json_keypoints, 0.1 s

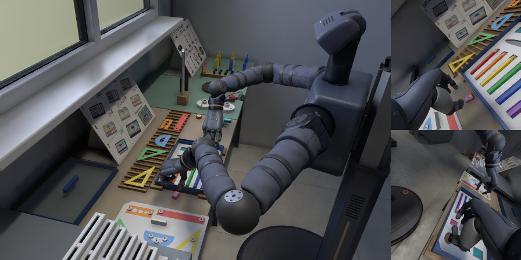R 413 25 76, -11 -2 -99, -25 97 1, 9, tips 18 30 106, 18 64 108, 7 44 74, -10 40 66, -21 39 60. L 443 312 60, 3 0 -100, -100 -10 -3, 16, tips 15 -25 124, 15 -69 125, 6 -43 74, -10 -40 66, -21 -39 59. Base. Camera -28 1054 816, 40 -75 -52, -87 -49 3
{"right": {"points": [425.9, 27.4, 194.8, 416.4, 11.2, 75.4, 409.2, 38.8, 75.7], "thumb": [17.6, 30.2, 106.0], "index": [17.5, 63.8, 108.4], "middle": [6.7, 43.7, 73.5], "ring": [-10.2, 40.3, 65.8], "little": [-21.1, 39.2, 59.7]}, "left": {"points": [439.7, 312.0, 179.8, 425.0, 310.7, 59.4, 460.8, 314.1, 60.3], "thumb": [15.2, -25.2, 124.2], "index": [15.4, -68.9, 125.4], "middle": [6.1, -43.5, 74.3], "ring": [-9.5, -40.1, 66.1], "little": [-20.8, -38.8, 59.5]}, "base": [0.0, 0.0, 0.000]}

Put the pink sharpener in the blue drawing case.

{"right": {"points": [433.0, -21.5, 208.0, 426.8, -38.1, 88.4, 419.5, -10.0, 88.4], "thumb": [17.6, 30.1, 106.0], "index": [17.4, 63.7, 108.3], "middle": [6.7, 43.8, 73.2], "ring": [-10.2, 40.3, 65.7], "little": [-21.7, 39.0, 59.1]}, "left": {"points": [435.8, 303.8, 165.7, 421.3, 302.8, 45.2, 456.7, 305.6, 46.2], "thumb": [15.0, -24.9, 123.9], "index": [15.2, -68.5, 125.0], "middle": [5.7, -43.7, 73.8], "little": [-21.0, -39.2, 59.5]}}
